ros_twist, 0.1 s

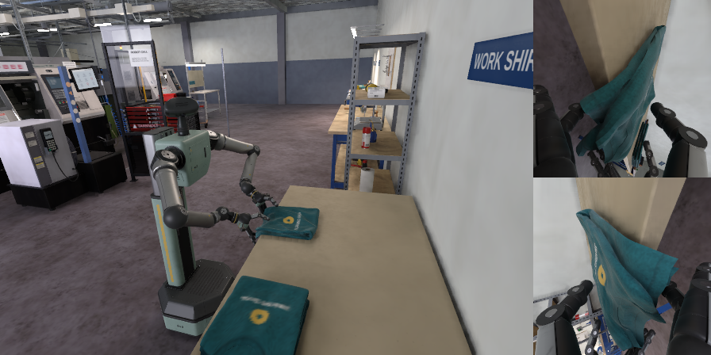R 533 -106 15, 86 31 -42, -38 -16 -91, 84, tips 0 -53 145, 23 101 131, 0 49 147, -23 103 129. L 536 87 14, 83 -37 -42, 39 -16 91, 81, tips 0 52 145, 23 -101 131, 0 -47 146, -23 -98 133. Base. Camera 951 -1367 822, -27 89 -36, 96 28 -3

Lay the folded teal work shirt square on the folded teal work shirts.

right_twist: {linear: {x: -0.009, y: -0.005, z: 0.010}, angular: {x: 0.00, y: 0.00, z: 0.00}}
right_gripper: {position: 0.071}
right_thumb: {thumb_x: 0.000, thumb_y: 0.022, thumb_z: 0.000}
right_index: {index_x: 0.000, index_y: 0.000, index_z: 0.000}
right_middle: {middle_x: 0.000, middle_y: -0.012, middle_z: 0.000}
right_ring: {ring_x: 0.000, ring_y: 0.000, ring_z: 0.000}
left_twist: {linear: {x: -0.011, y: 0.005, z: 0.013}, angular: {x: 0.00, y: 0.00, z: 0.00}}
left_gripper: {position: 0.072}
left_thumb: {thumb_x: 0.000, thumb_y: -0.030, thumb_z: 0.000}
left_index: {index_x: 0.000, index_y: 0.000, index_z: 0.000}
left_middle: {middle_x: 0.000, middle_y: 0.013, middle_z: -0.001}
left_ring: {ring_x: 0.000, ring_y: 0.000, ring_z: 0.000}
cmd_vel: {linear: {x: 0.000, y: 0.000}, angular: {z: 0.00}}
